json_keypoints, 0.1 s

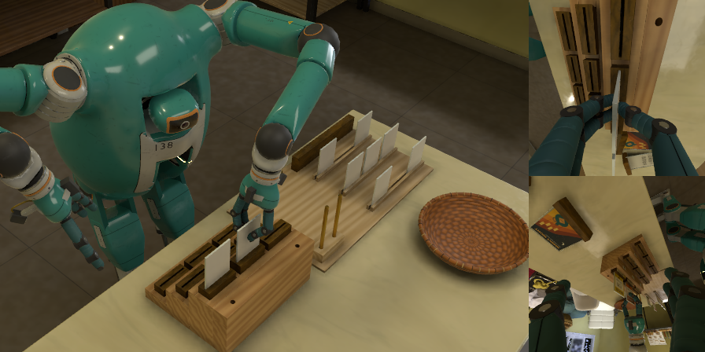R 379 -391 1095, 22 42 -88, -89 45 -1, 126, tips 0 -75 146, 12 74 147, -12 74 147. L 477 -77 963, -4 -20 -98, 100 8 -6, 0, tips 0 8 144, 12 -7 146, -12 -7 146. Base. Camera 1231 -852 2025, -52 56 -64, 70 71 5
{"right": {"points": [352.3, -441.4, 1200.3, 444.3, -423.5, 1095.6, 313.6, -358.1, 1094.0], "thumb": [0.0, -74.9, 145.6], "index": [11.5, 73.7, 146.7], "middle": [-11.5, 73.7, 146.7]}, "left": {"points": [482.1, -53.0, 1080.3, 487.3, -75.9, 962.2, 467.4, -77.5, 963.4], "thumb": [0.0, 7.5, 144.3], "index": [11.5, -7.4, 146.1], "middle": [-11.5, -7.2, 145.9]}, "base": [0.0, 0.0, 0.000]}

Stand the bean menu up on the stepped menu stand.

{"right": {"points": [352.5, -441.4, 1199.6, 444.4, -423.4, 1094.9, 313.8, -358.1, 1093.4], "index": [11.5, 73.6, 146.8], "middle": [-11.5, 73.6, 146.8]}, "left": {"points": [482.3, -53.0, 1078.5, 487.6, -76.0, 960.4, 467.5, -77.6, 961.6], "thumb": [0.0, -3.5, 139.3], "index": [11.5, 2.6, 142.1], "middle": [-11.5, 2.8, 141.9]}}
